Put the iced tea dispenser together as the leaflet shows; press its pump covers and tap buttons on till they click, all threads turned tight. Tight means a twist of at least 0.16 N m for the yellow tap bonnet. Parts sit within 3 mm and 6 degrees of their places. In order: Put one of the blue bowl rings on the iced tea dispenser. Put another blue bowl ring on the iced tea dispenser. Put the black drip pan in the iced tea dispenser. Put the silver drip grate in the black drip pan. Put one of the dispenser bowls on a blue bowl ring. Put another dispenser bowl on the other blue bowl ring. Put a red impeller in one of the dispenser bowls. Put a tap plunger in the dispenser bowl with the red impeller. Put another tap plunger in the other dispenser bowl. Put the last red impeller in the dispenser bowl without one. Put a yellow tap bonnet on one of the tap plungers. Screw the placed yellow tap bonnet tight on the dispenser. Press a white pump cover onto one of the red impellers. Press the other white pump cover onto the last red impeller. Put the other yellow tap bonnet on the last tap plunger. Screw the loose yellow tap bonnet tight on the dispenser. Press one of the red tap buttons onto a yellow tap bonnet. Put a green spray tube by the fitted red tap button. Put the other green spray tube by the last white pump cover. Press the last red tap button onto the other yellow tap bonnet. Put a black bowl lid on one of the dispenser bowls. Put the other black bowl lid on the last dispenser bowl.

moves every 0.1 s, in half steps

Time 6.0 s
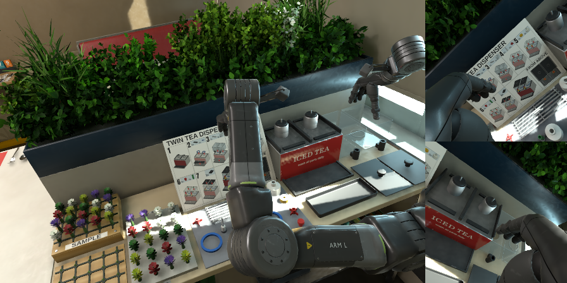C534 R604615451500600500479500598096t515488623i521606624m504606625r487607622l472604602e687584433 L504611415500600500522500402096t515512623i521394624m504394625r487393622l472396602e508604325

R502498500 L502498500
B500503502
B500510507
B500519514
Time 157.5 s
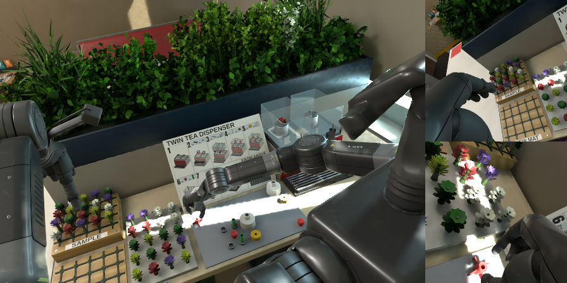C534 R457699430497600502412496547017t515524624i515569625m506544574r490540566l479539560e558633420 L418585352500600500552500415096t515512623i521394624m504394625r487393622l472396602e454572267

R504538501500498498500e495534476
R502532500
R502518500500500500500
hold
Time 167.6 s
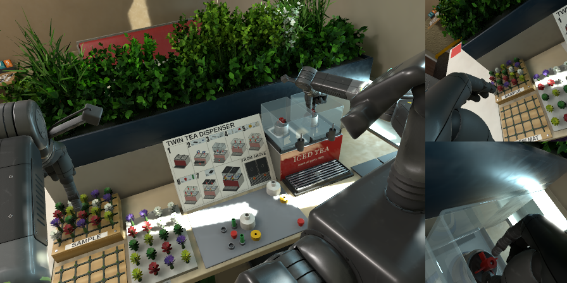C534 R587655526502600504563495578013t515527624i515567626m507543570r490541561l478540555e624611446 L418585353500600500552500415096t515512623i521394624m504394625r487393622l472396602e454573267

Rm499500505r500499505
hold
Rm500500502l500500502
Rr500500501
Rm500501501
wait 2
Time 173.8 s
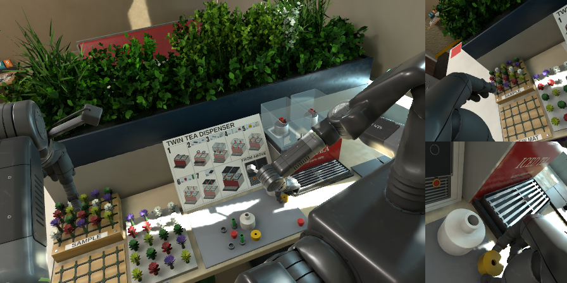C534 R543708450502600502571497570017t515524624i516568625m506544567r490540559l479539554e589620442 L418585352500600500552500415096t515512623i521394624m504394625r487393622l472396602e454573267

Rm500500497r500501498l500501498
hold
R502490502
R502472502500502500500m500501498r499501499l500501499
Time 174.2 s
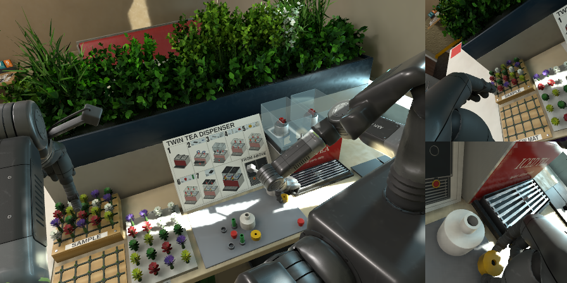C534 R543707450502600502572497570017t515524624i516568625m506544564r491541557l479540552e589620442 L418585352500600500552500415096t515512623i521394624m504394625r487393622l472396602e454573267

R504448501500504500500
R507428503500508500500e512454508
R510410508498510500500r500501499l500501499e516444509
R511398514500512500500e520440508
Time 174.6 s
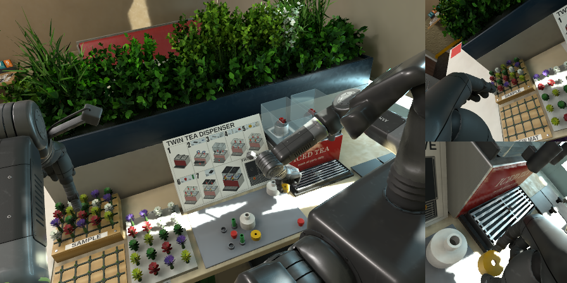C534 R544692451502600502575498566017t515524624i516568625m506545563r490542556l478541551e592611444 L418585352500600500552500415096t515512623i521394624m504394625r487393622l472396602e454572267

R516394517500514500500e526444507
R521394522500514500500e534444505
R526398529500514500500e531432500
R530402535500514500500e527416494
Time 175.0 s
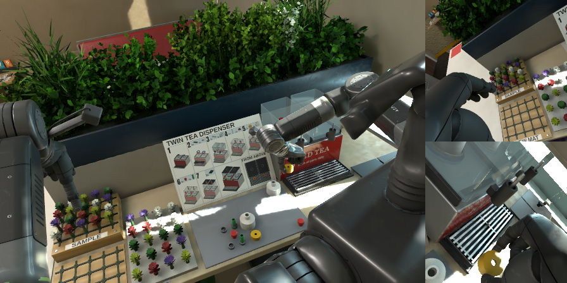C534 R548674455502600502580497559017t515524624i516568625m506545563r490542556l478542551e599599445 L418585352500600500552500415096t515512623i521394624m504394625r487393622l472396602e454572267

R533404540500514500500e526410489
R538406545498514500500e536426489
R543412550500514498500e541450492
R547422560500514498500e542466494
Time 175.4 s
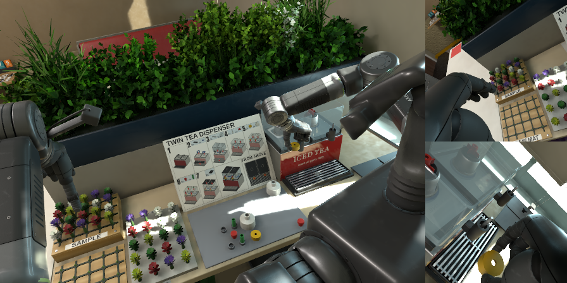C534 R556653465502600502586497550017t515524624i516568625m506545563r490542556l478542551e606585443 L418585352500600500552500415096t515512623i521394624m504394625r487393622l472396602e454573267

R546436564500512500500e536476495
R541452563500512500500
R533474552500508500500
R524492540500506500500
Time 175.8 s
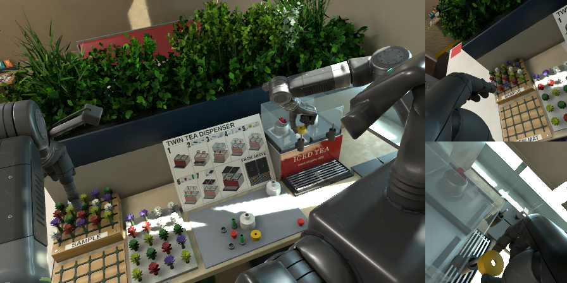C534 R563645477502600501590498544017t515524624i516568625m506545563r490542556l478542551e612581442 L418585352500600500552500415096t515512623i521394624m504394625r487393622l472396602e454573267

R515508525
R507518513502502500500
R503518504
hold
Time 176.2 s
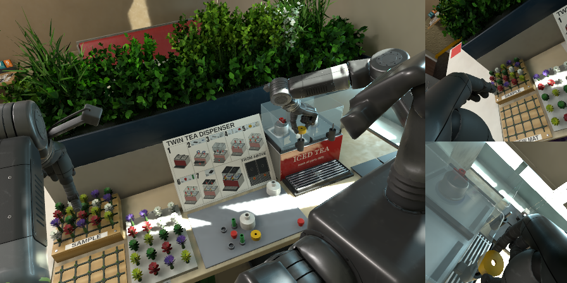C534 R564648479502600501590497543017t515524624i516568625m506545563r490542556l478542551e612583443 L418585352500600500552500415096t515512623i521394624m504394625r487393622l472396602e454573267

hold
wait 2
R502500498
R504502497
R504504497
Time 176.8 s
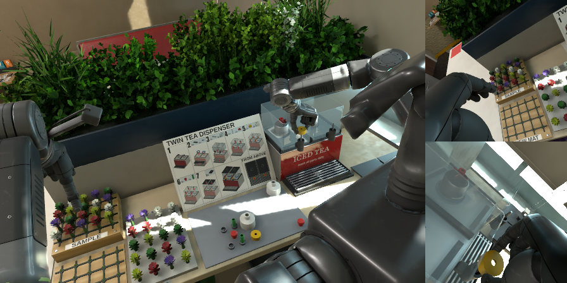C534 R564649479502600501590497543017t515524624i516568625m506545563r490542556l478542551e612584443 L418585352500600500552500415096t515512623i521394624m504394625r487393622l472396602e454573267

R504508499
R502510500
R502510502
R502510502
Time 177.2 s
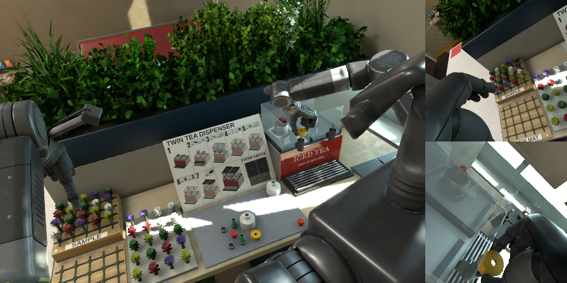C534 R564650479502600501590497543017t515524624i516568625m506545563r490542556l478542551e612585443 L418585352500600500552500415096t515512623i521394624m504394625r487393622l472396602e454573267

R502510500
R502508500
R504506499
R504506499
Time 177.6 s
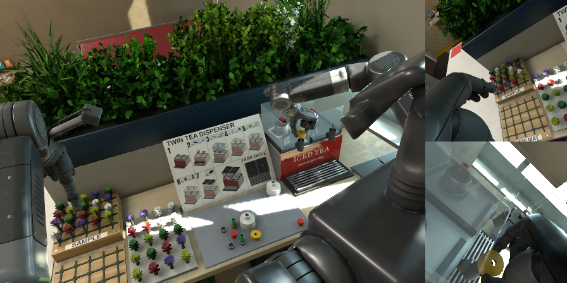C534 R564653479502600502590497543017t515524624i516568625m506545563r490542556l478542551e612585444 L418585352500600500552500415096t515512623i521394624m504394625r487393622l472396602e454573267

R504508499
R502508500
R502510500
R502510502
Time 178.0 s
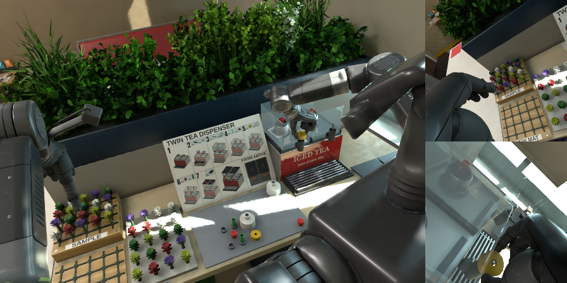C534 R564654479502600501590497543017t515524624i516568625m506545563r490542556l478542551e612586444 L418585352500600500552500415096t515512623i521394624m504394625r487393622l472396602e454573267

R502510502
R502510500
R502510500
R504510499t503519495i502483495r500501500
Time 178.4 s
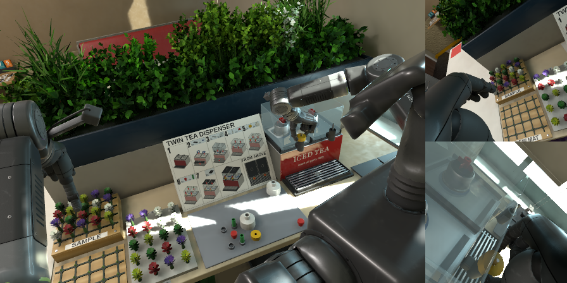C534 R564656479502600501590497543017t515524624i516568625m506545563r490542556l478542551e611588444 L418585352500600500552500415096t515512623i521394624m504394625r487393622l472396602e454573267

R504508501e494496499
R504510499e496496499
R502508500e496502501
R502506500
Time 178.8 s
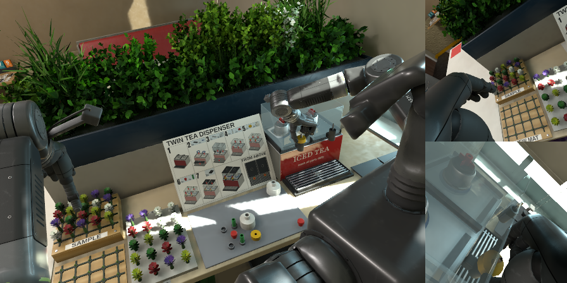C534 R564659479502600502590497543017t516524624i515569625m506545563r490543556l478542551e611588444 L418585352500600500552500415096t515512623i521394624m504394625r487393622l472396602e454573267

hold
R502498500
hold
hold
hold
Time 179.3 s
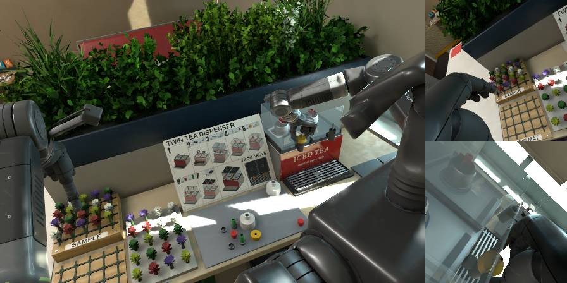C534 R564659479502600502590497543017t517524624i515568625m506545563r490543556l478542551e611588444 L418585352500600500552500415096t515512623i521394624m504394625r487393622l472396602e454573267

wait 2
Rt501519495i502482495
Rt501506499i501494499m500500501r500500501l500500501
Rt500495500i500505500m500500502r500499502l500499502
Rt497496500i503505500m500500503r500499503
Rt490498500i509502500m500500503l501499502
R502500502t484503500i516496500r500500502
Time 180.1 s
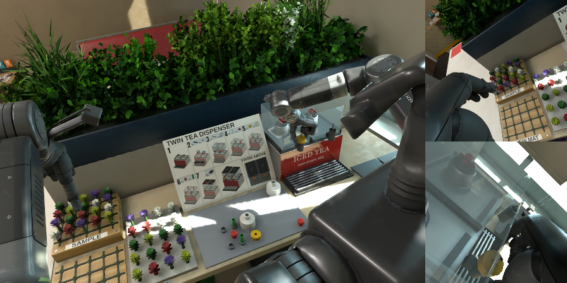C534 R564659479502600501590497543023t510521624i521573625m506545566r490542559l478541553e611588444 L418585352500600500552500415096t515512623i521394624m504394625r487393622l472396602e454573267

Rt483508500i517492500m500500502l501500502
Rt490509500i510491500r500500502
Rt501513500i500488499m500500502
Rt510516499i492484496
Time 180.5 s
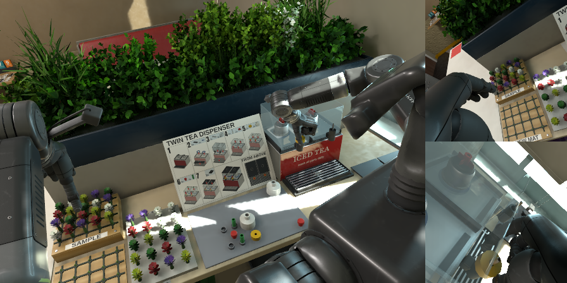C534 R564659478502600502590497543009t498530624i534563625m506545568r490542561l479541555e611588444 L418585352500600500552500415096t515512623i521394624m504394625r487393622l472396602e454573267

Rt513517497i490483494
Rt515511499i491486495
Rt516510499i492487495l500500501
Rt517510498i492487494r500500501
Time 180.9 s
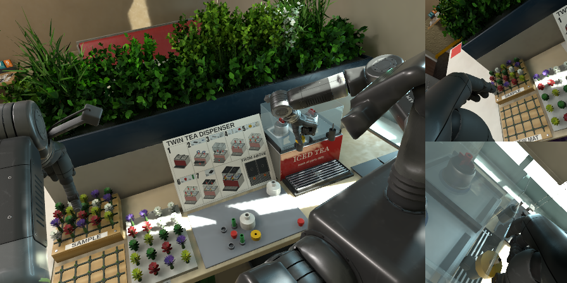C534 R564659478502600502590497543008t501530624i530563626m506545569r490542561l479541555e611588444 L418585352500600500552500415096t515512623i521394624m504394625r487393622l472396602e454573267

Rt517512497i491486494m500500501
Rt517514496i491486494
Rt517515495i492485494
Rt516517494i493484494
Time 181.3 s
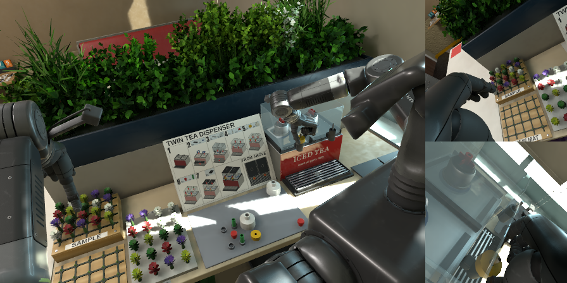C534 R564659478502600501590497543015t508525624i521566625m506545570r490542562l478541556e611588444 L418585352500600500552500415096t515512623i521394624m504394625r487393622l472396602e454573267

Rt515519494
hold
Rt507499500i498503500
Rt505497499i499506500
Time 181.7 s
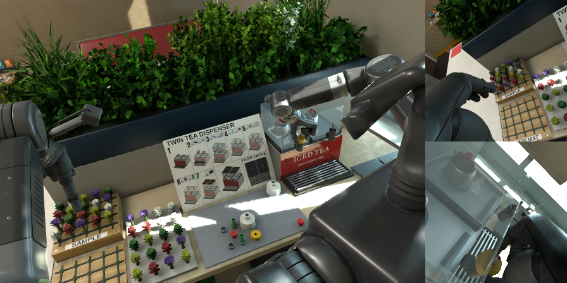C534 R564659478502600501590497543019t515522624i515568625m506545570r490542562l478541556e611588444 L418585352500600500552500415096t515512623i521394624m504394625r487393622l472396602e454573267

Rt503496500i499506500
Rt495498500i506504500
Rt486502500i514499500
Rt481507500i519493500
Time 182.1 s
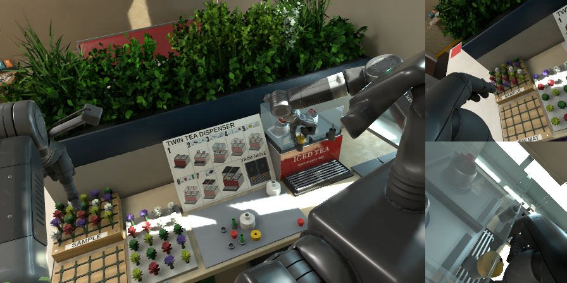C534 R564659479502600501590497543023t508521624i525572625m506545570r490542562l478541556e611588444 L418585353500600500552500415096t515512623i521394624m504394625r487393622l472396602e454573267

Rt485510500i514491500
Rt495512500i504489499
Rt506515499i495486497
Rt513517498i491483495
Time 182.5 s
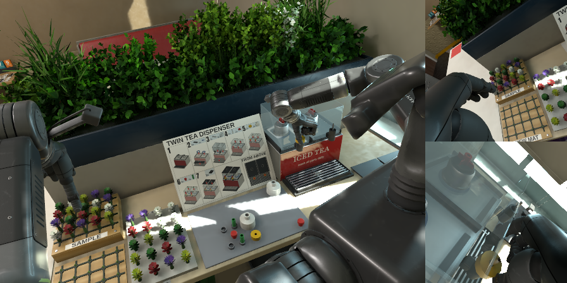C534 R564659478502600502590497543006t499532624i532562625m506545570r490542562l478541556e611588444 L418585352500600500552500415096t515512623i521394624m504394625r487393622l472396602e454573267

Rt516511499i492486496
hold
Rt516511498i492487495
Rt516512497i491487494
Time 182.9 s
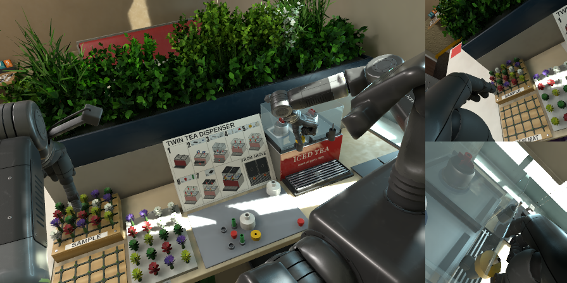C534 R564659478502600501590497543008t502530624i530563626m506545570r490542562l478541556e611588444 L418585352500600500552500415096t515512623i521394624m504394625r487393622l472396602e454573267

Rt517513496i490486494
Rt517514495i491486494
Rt517516495i493485494
Rt516518494i495484494
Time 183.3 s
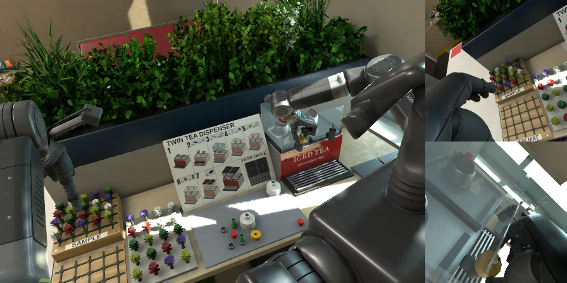C534 R564659478502600501590497543015t508525624i521566625m506545570r490542562l478541556e611588444 L418585352500600500552500415096t515512623i521394624m504394625r487393622l472396602e454573267

Rt514520494i497483494
Rt508500500i496503500
Rt506497500i497506500
Rt504496499i498506500
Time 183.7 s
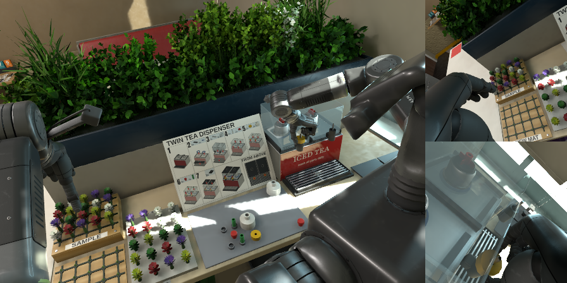C534 R564659478502600501590497543021t517521624i515571625m506545570r490542562l478541556e611588444 L418585352500600500552500415096t515512623i521394624m504394625r487393622l472396602e454573267

Rt499497500i503504500
Rt489500500i511500500
Rt482505500i518495500
Rt482509500i517492500
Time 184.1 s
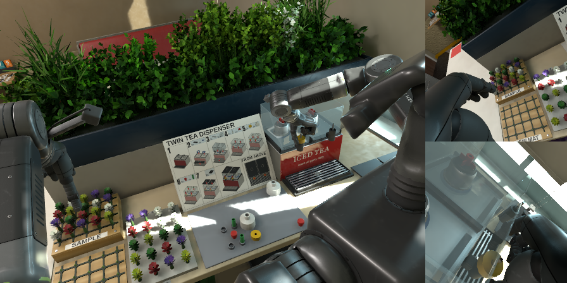C534 R564659479502600501590497543020t504522624i529570625m506545570r490542562l478541556e611588444 L418585353500600500552500415096t515512623i521394624m504394625r487393622l472396602e454573267

Rt490511500i508491500
R502500500t502514499i498487498
Rt511517498i492483495
Rt513517497i491483494
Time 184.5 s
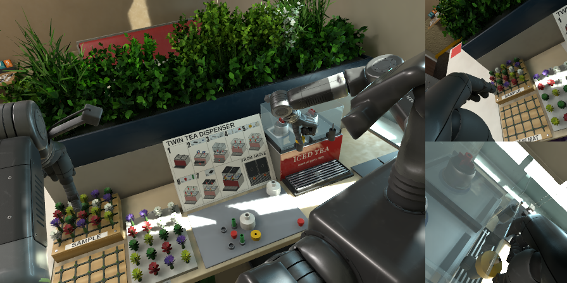C534 R564659479502600502590497543006t499532624i532562625m506545570r490542562l478541556e611588444 L418585352500600500552500415096t515512623i521394624m504394625r487393622l472396602e454573267

Rt515511499i492486495
Rt516510498i492487495
Rt517511498i491487495
Rt517512496i490486494
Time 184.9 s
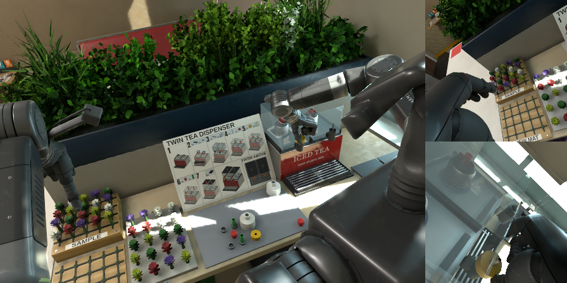C534 R564659478502600502590497543009t501530624i530563625m506545570r490542562l478541556e611588444 L418585352500600500552500415096t515512623i521394624m504394625r487393622l472396602e454573267

Rt517514496i490486494
Rt517516495i491485494
Rt516518494i494484494
Rt514520494i496483494
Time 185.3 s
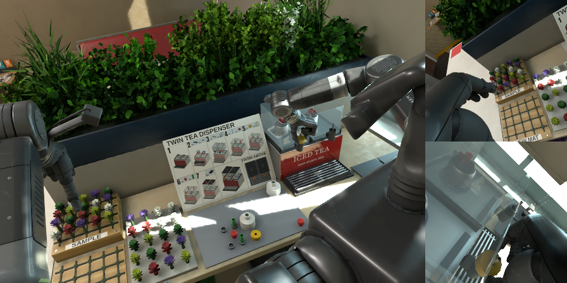C534 R564659478502600501590497543016t512524624i517567625m506545570r490542562l478541556e611588444 L418585352500600500552500415096t515512623i521394624m504394625r487393622l472396602e454573267

Rt511521494i499483495
Rt505499500i498504500
Rt504496499i499506500
Rt501496500i501506500
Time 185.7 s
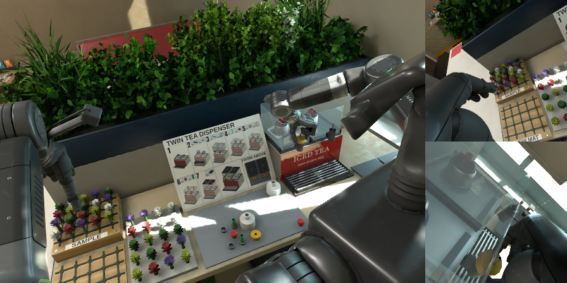C534 R564659478502600502590497543022t517521624i514571625m506545570r490542562l478541556e611588444 L418585352500600500552500415096t515512623i521394624m504394625r487393622l472396602e454573267

Rt494499500i508503500
Rt484503500i515498500
Rt481508500i518493500
Rt486509500i512491500
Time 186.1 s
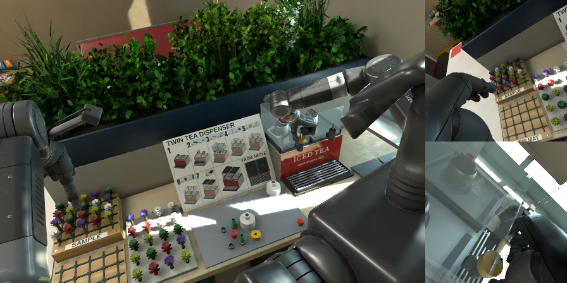C534 R564659479502600501590497543019t503523624i529570625m506545570r490542562l478541556e611588444 L418585353500600500552500415096t515512623i521394624m504394625r487393622l472396602e454573267

Rt498512500i503489499
Rt508516499i494485497
Rt513518498i490482495
Rt515511499i492486496
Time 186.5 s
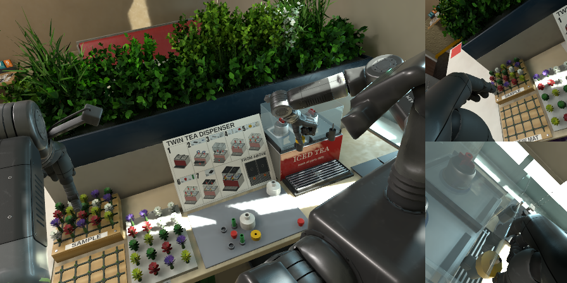C534 R564659479502600502590497543006t499532624i532562625m506545570r490542562l478541556e611588444 L418585352500600500552500415096t515512623i521394624m504394625r487393622l472396602e454573267

Rt516511498i492486495
Ri492486494
Rt517512497i491486494
R500500502t517514496i491486494
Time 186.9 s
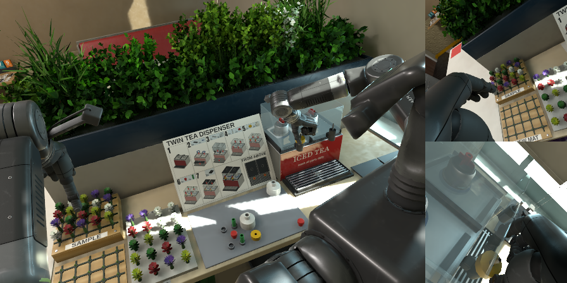C534 R564659478502600501590497543012t503528625i527564625m506545570r490542562l478541556e611588444 L418585352500600500552500415096t515512623i521394624m504394625r487393622l472396602e454573267

Rt517516495i491485494
Rt516518494i492484494
Rt515519494
hold
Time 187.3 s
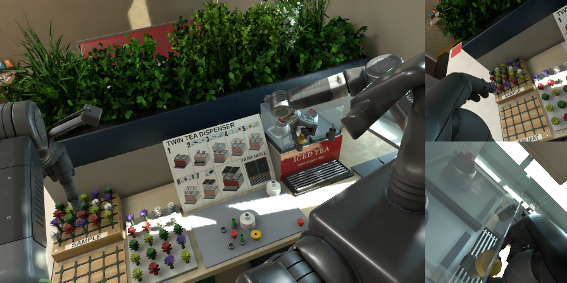C534 R564659478502600501590497543017t514523625i516567625m506545570r490542562l478541556e611588444 L418585352500600500552500415096t515512623i521394624m504394625r487393622l472396602e454573267

Rt506500499i498502500
Rt504497499i498505500
Rt503497499i499506500
Rt496498500i504504500
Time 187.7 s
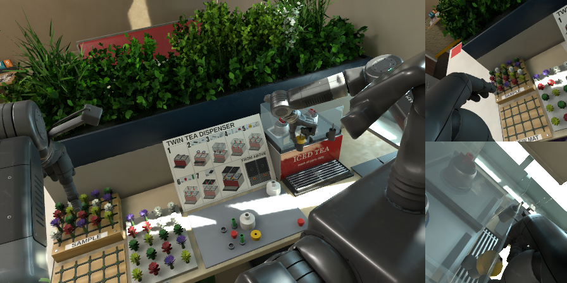C534 R564659479502600501590497543023t518520624i515572625m506545570r490542562l478541556e611588444 L418585352500600500552500415096t515512623i521394624m504394625r487393622l472396602e454573267

Rt487501500i513500500
Rt481506500i518494500
Rt483509500i516492500
Rt493511500i507490499
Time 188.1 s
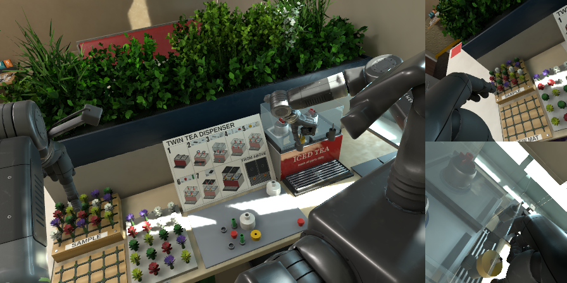C534 R564659479502600501590497543017t500524624i532568625m506545570r490542562l478541556e611588444 L418585352500600500552500415096t515512623i521394624m504394625r487393622l472396602e454573267

Rt505514500i497486498
Rt512518498i491483495
Rt515512499
Rt515511499i491486495
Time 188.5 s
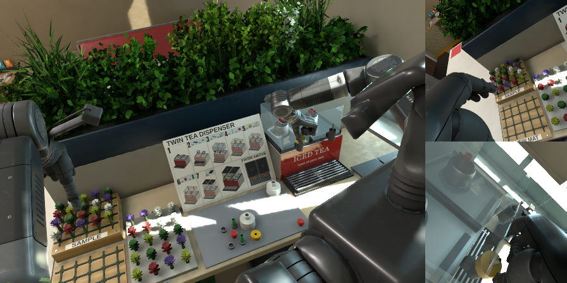C534 R564659478502600501590497543006t500532624i532562625m506545570r490542562l478541556e611588444 L418585352500600500552500415096t515512623i521394624m504394625r487393622l472396602e454573267

R500500502t516511498
Rt516512497i491486494
Rt517513496i491486494
Rt517514495i490486493
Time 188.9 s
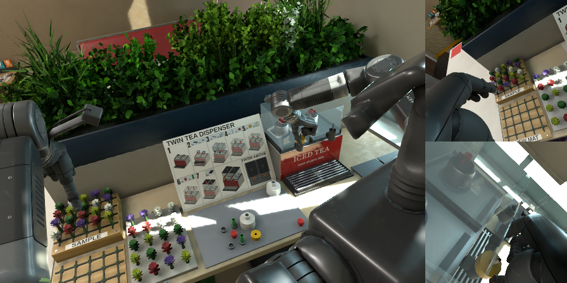C534 R564659478502600502590497543012t504528624i526565625m506545570r490542562l478541556e611588444 L418585352500600500552500415096t515512623i521394624m504394625r487393622l472396602e454573267

Rt517516495i492485494
Rt516518494i494484494
Rt514520494i497483495
Rt508500500i496502500
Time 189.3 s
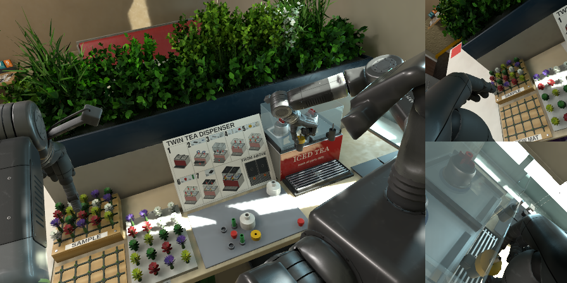C534 R564659478502600501590497543017t513524624i516567625m506545570r490542562l478541556e611588444 L418585352500600500552500415096t515512623i521394624m504394625r487393622l472396602e454573267

Rt506498500i498504500
Rt505496500i499505500
Rt500497500i502504500
Rt491500500i509501500
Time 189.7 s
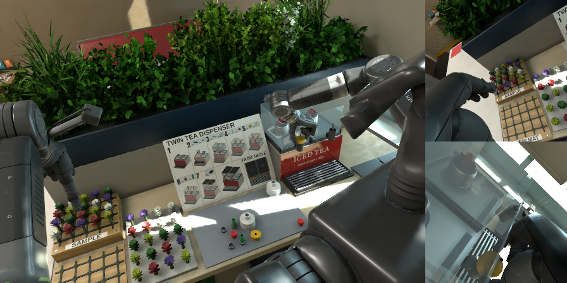C534 R564659479502600501590497543024t517520624i516573625m506545570r490542562l478541556e611588444 L418585353500600500552500415096t515512623i521394624m504394625r487393622l472396602e454573267

Rt483505500i516496500
Rt481509500i518492500
Rt488510500i511491500
Rt500513499i501488498
